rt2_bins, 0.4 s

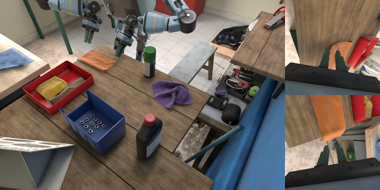R 403 -98 54, 65 -4 -76, 73 -21 65, 22. L 448 142 42, 60 -26 -76, 74 -20 65, 18. Base. Camera 1273 636 750, -61 -25 -75, -37 93 -1

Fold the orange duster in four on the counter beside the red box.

0 133 119 132 123 143 154 197 130 132 144 131 143 128 207 128 128 128
